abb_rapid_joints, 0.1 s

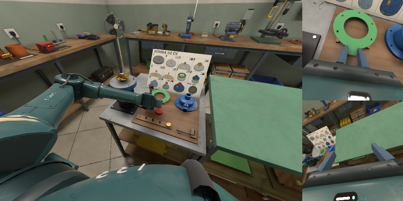R joints 104 121 -37 112 -63 93 10, 214 -502 483, 86 4 -50, -4 -99 -14, 110. L joints 78 40 -105 101 -153 58 87, 578 169 28, 71 -1 -71, -1 -100 0, 27. Torso joints 323. Base. Head 20 42. Camera 107 29 497, 69 26 -68, 35 -94 0
T_ROB_R: MoveAbsJ [104.2,120.7,-36.8,111.5,-63.3,92.5,10.0], vmax, fine, tool0;
T_ROB_R: g_MoveTo 110.0;
T_ROB_L: MoveAbsJ [78.0,40.4,-104.7,101.0,-152.6,57.6,86.5], vmax, fine, tool0;
T_ROB_L: g_MoveTo 27.0;
Set_torso [323.4];
Set_base [0.0,0.0,0.0];
Set_head [20.3,42.5];

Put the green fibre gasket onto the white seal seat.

T_ROB_R: MoveAbsJ [104.3,120.8,-36.8,111.5,-63.3,92.5,10.0], vmax, fine, tool0;
T_ROB_L: MoveAbsJ [78.9,41.0,-104.2,102.1,-151.5,58.3,85.7], vmax, fine, tool0;
T_ROB_L: g_MoveTo 0.9;
Set_base [-0.1,0.2,0.0];
Set_head [20.2,42.4];
